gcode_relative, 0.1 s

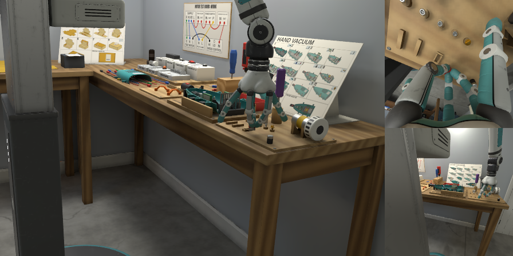R 467 -343 893, 0 -1 -100, -38 -92 1, 4, tips 0 -10 146, 100 -33 140, 7 8 146, -6 8 147, -91 -30 144. Base. Camera -221 -1229 1179, 46 84 -27, 88 -47 4

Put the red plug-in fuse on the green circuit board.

G91 G1 X-0.1 Y0.2 Z6.7 A0.0 B0.0 C0.0 S0.0
